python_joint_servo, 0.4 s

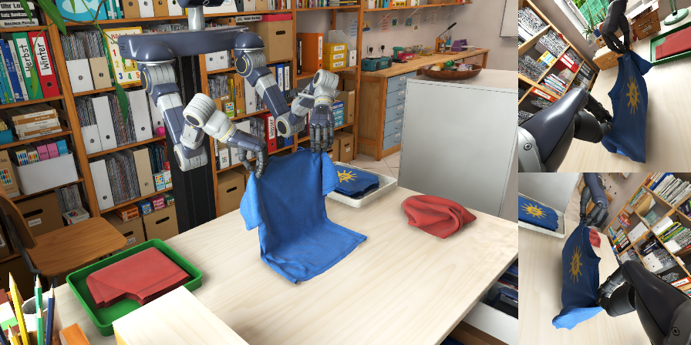R joints 9 46 10 82 37 -106 -54, 587 -201 292, 8 11 -99, 58 80 14, 0, tips 16 35 124, 22 48 125, 6 46 125, -12 47 122, -28 49 109. L joints 4 46 -14 83 42 -91 -33, 591 47 293, 7 -12 -99, -55 82 -14, 0, tips 16 -37 124, 22 -51 126, 5 -49 125, -12 -47 122, -27 -48 109. Torso joints 631. Base. Camera 1369 -881 717, -69 61 -38, 67 74 -5
right.servo_j([0.161, 0.809, 0.169, 1.436, 0.643, -1.850, -0.935])
right.gripper.move(0.000)
right.move_thumb(0.016, 0.035, 0.124)
right.move_index(0.022, 0.048, 0.125)
right.move_middle(0.006, 0.046, 0.125)
right.move_ring(-0.012, 0.047, 0.122)
right.move_little(-0.028, 0.049, 0.109)
left.servo_j([0.075, 0.810, -0.246, 1.452, 0.725, -1.580, -0.571])
left.gripper.move(0.000)
left.move_thumb(0.016, -0.037, 0.124)
left.move_index(0.022, -0.051, 0.126)
left.move_middle(0.005, -0.049, 0.125)
left.move_ring(-0.012, -0.047, 0.122)
left.move_little(-0.027, -0.048, 0.109)
torso.move(0.631)
base.move(0.000, 0.000, 0.000)

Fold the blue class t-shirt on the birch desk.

right.servo_j([0.222, 0.825, 0.183, 1.406, 0.660, -1.882, -0.992])
right.move_thumb(0.019, 0.066, 0.110)
right.move_index(0.019, 0.030, 0.116)
right.move_middle(0.005, 0.038, 0.120)
left.servo_j([0.017, 0.812, -0.267, 1.451, 0.692, -1.547, -0.516])
left.move_thumb(0.019, -0.068, 0.109)
left.move_index(0.019, -0.030, 0.116)
left.move_middle(0.005, -0.040, 0.120)
left.move_ring(-0.012, -0.046, 0.122)
